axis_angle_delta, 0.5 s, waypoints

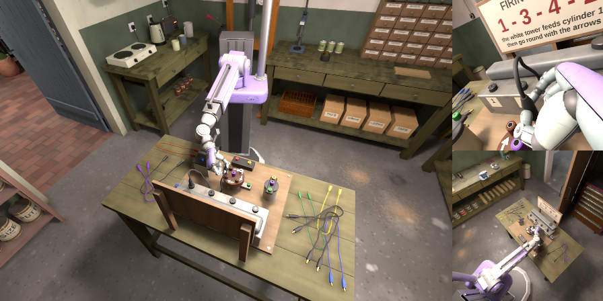R 713 20 997, 27 82 -51, 95 -30 3, 0, tips 18 35 104, 18 61 105, 7 33 70, -8 28 64, -17 31 56. Base. Camera 1309 93 1762, -69 -9 -72, -10 99 -2

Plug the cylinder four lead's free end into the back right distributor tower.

position: -0.1 0.1 -0.7; rotation: 0.20 0.98 0.00 0.5; thumb: -0.1 0.4 -0.3; index: 0.1 -0.6 -0.3; middle: 0.0 0.0 0.0; ring: 0.0 0.0 -0.1; little: 0.1 0.0 0.2
base: 0.0 0.0 0.0
